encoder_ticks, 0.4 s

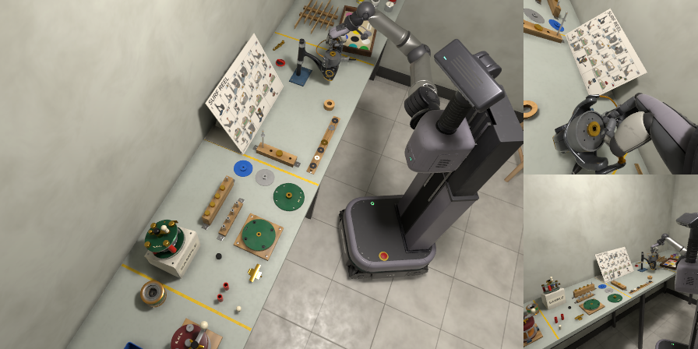R joints 115 110 97 97 -89 -85 -10, 336 -522 235, 0 0 -100, 100 -7 0, 0, tips 17 36 81, 13 52 107, 5 37 73, -8 34 56. Torso joints 697. Base. Camera 725 806 1515, -3 -50 -87, -100 6 0
3353,3303,3156,3149,1039,1082,1937,0,17,36,81,13,52,107,5,37,73,-8,34,56,697,0,0,2048

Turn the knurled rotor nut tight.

3353,3303,3156,3149,1039,1082,1937,80,13,-10,104,20,89,104,6,89,105,-8,34,56,697,0,0,2048
